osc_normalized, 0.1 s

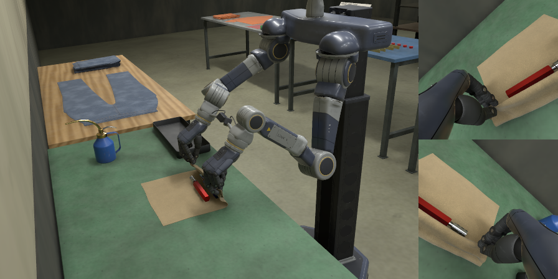R 540 66 58, 0 0 -100, 100 7 0, 0, tips 15 41 125, 24 46 124, 7 49 127, -10 43 56, -22 42 51. L 525 282 58, 0 0 -100, -100 -7 0, 0, tips 14 -38 126, 24 -48 125, 6 -51 127, -10 -42 56, -22 -41 51. Base. Camera 832 1256 676, -26 -87 -41, -95 32 -6

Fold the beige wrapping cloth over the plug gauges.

[0.060, 0.005, -0.061, 0.000, 0.000, 0.000, 1.00, 0.000, 0.000, 0.000, 0.000, 0.000, 0.000, 0.000, 0.000, 0.000, 0.000, 0.000, 0.000, 0.000, 0.000, 0.000, 0.055, 0.004, -0.062, 0.000, 0.000, 0.000, 1.00, 0.000, 0.000, 0.000, 0.000, 0.000, 0.000, 0.000, 0.000, 0.000, 0.000, 0.000, 0.000, 0.000, 0.000, 0.000, 0.000, 0.000, 0.000]
